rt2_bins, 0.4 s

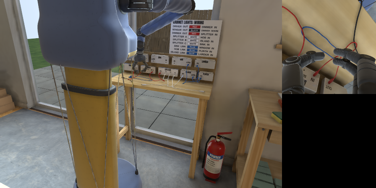R 623 -11 919, 10 5 -99, -55 84 -2, 22, tips 0 -23 158, 15 21 160, -15 22 160. Camera -963 -661 1377, 86 34 -37, 38 -93 1

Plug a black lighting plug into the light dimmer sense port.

0 100 195 120 129 130 174 217 128 128 128 128 128 128 128 128 128
